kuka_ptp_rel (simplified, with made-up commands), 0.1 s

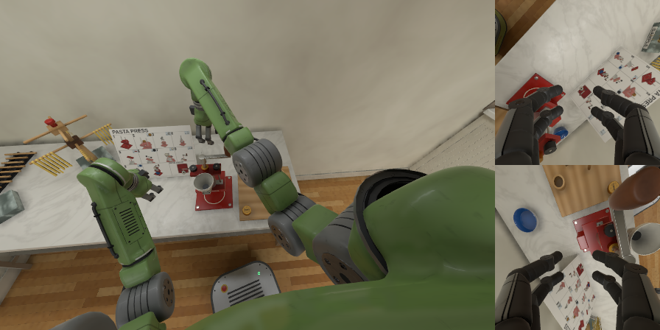R joints -15 34 66 15 56 -144 -75, 629 -49 376, 8 1 -100, -84 55 -6, 44, tips 18 -30 147, 18 31 146, -18 31 146, -18 -31 146. L joints 4 -26 70 86 134 130 -18, 524 226 298, 45 2 -90, 75 53 39, 45, tips 19 31 147, 18 -30 147, -18 -31 147, -18 30 147. Torso joints 817. Base. Camera 106 -23 854, 56 -20 -81, -34 -94 0

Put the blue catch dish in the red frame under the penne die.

R: PTP_REL {A1 1.12, A2 -1.91, A3 0.38, A4 1.69, A5 -3.55, A6 4.01, A7 5.46}
R: GRIP(44.8)
L: PTP_REL {A1 0.04, A2 0.13, A3 -0.06, A4 -0.12, A5 0.06, A6 -0.05, A7 0.01}
L: GRIP(45.7)
